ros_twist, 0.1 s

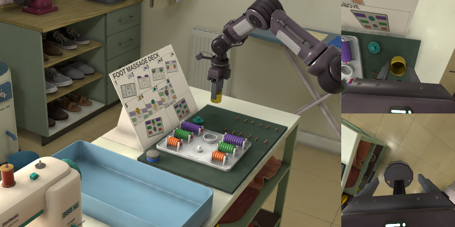R 375 -22 136, 0 0 -100, 0 -100 0, 110. L 507 507 109, 0 1 -100, 83 -56 0, 43. Base. Camera -1269 884 897, 89 -10 -44, -9 -100 5

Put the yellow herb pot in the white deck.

right_twist: {linear: {x: 0.000, y: 0.000, z: 0.000}, angular: {x: 0.00, y: 0.00, z: 0.00}}
right_gripper: {position: 0.110}
left_twist: {linear: {x: -0.291, y: 0.071, z: 0.004}, angular: {x: 0.08, y: 0.14, z: 0.00}}
left_gripper: {position: 0.037}
cmd_vel: {linear: {x: 0.000, y: 0.000}, angular: {z: 0.00}}
